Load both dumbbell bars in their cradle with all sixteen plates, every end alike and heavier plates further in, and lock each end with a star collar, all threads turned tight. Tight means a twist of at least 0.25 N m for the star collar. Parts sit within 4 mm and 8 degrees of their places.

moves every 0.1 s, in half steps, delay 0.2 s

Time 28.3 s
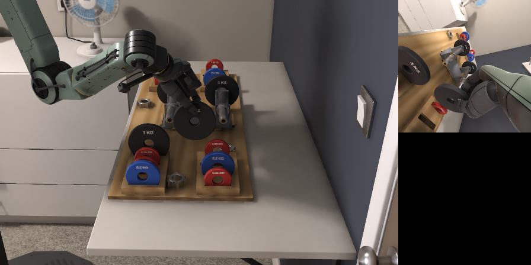C529 R498638542557582498502501600008t521542648i531570649m508569650r486550568e402627555

R446538564
R456528548
R471516531
R484506515
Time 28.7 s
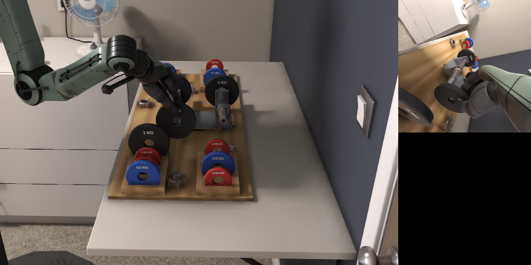C529 R483647561557582498502500600008t521542648i531570649m508569649r486551568e385633568

R492500506t500525490
hold
hold
R497498502500498500500
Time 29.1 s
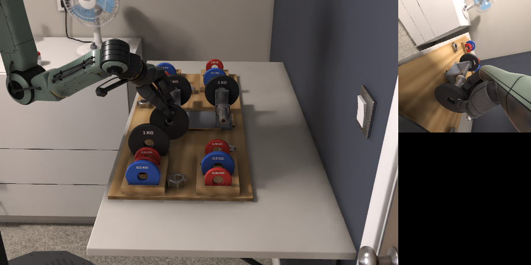C529 R479650565557582499502500600008t521542648i531570649m508569649r486551568e379634571

R497500502500496500500
R497498502500496500500
R498498504
R497496510500498500500
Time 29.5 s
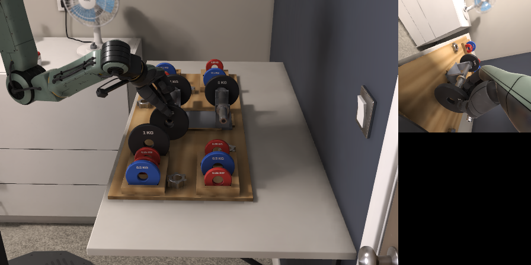C529 R479651566557582500500500600008t521542648i531570649m508569649r486551568e379634571

R497494515
R496494521
R496496524
R498496527
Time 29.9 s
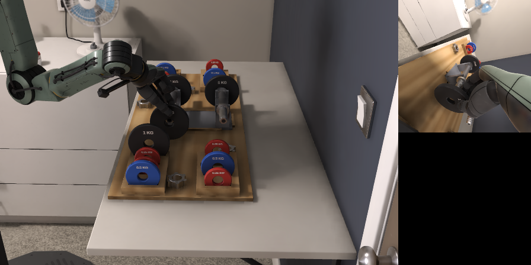C529 R479652567557582501499500600008t521542648i531570649m508569649r486551568e379634571

R498498527
R498500520
R498498507
R499498498
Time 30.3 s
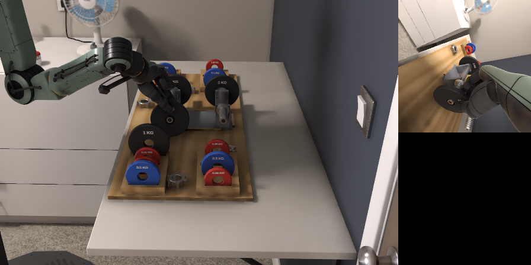C529 R479651573557582501499500600008t520541648i531568649m508569649r486551568e378635572

hold
R498498501
R500498513
R500498526
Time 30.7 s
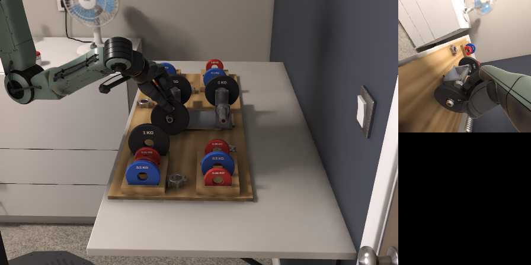C529 R479651573557582501499500600008t520541648i531569649m508569649r486551568e378635573

R500498541
R499498550
R499498544t501527490i498491497
R500500528
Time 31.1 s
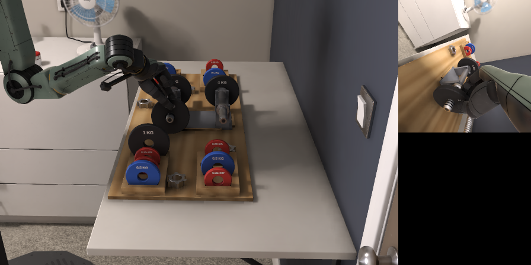C529 R479651577557582501499500600008t520541648i531568649m508569649r486551568e376635574

R500500513
hold
hold
R501502502t500514495i499495498m499494497
